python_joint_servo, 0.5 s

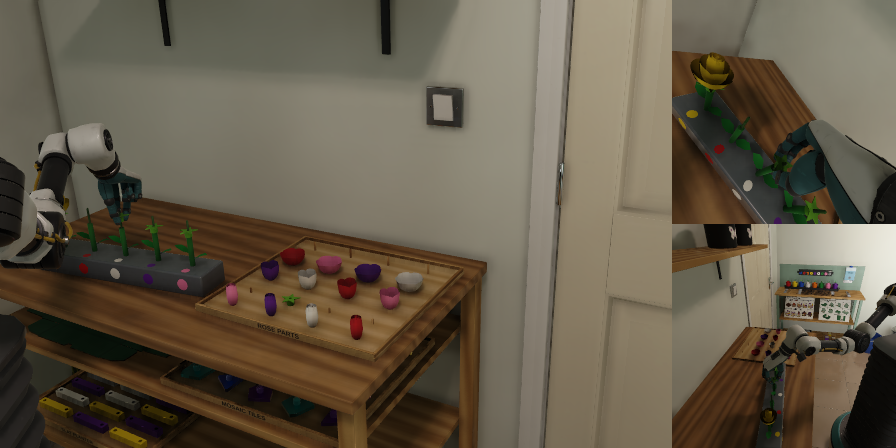R joints 56 -15 55 -17 -73 12, 699 -102 145, 0 0 -100, 100 -6 0, 9, tips 14 33 124, 24 57 125, 6 57 125, -10 41 60, -21 41 55. Torso joints 380. Base. Camera -790 -646 693, 93 4 -37, 2 -100 -5
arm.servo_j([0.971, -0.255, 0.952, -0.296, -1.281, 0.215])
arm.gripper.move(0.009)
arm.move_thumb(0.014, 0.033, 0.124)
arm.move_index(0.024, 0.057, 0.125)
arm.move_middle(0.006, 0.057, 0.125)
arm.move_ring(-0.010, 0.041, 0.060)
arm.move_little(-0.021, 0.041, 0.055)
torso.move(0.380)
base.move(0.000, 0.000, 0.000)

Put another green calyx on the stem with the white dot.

arm.servo_j([0.955, -0.253, 0.937, -0.299, -1.252, 0.220])
arm.gripper.move(0.000)
arm.move_thumb(0.015, 0.038, 0.123)
arm.move_index(0.023, 0.053, 0.124)
arm.move_middle(0.006, 0.055, 0.125)
arm.move_little(-0.020, 0.040, 0.055)
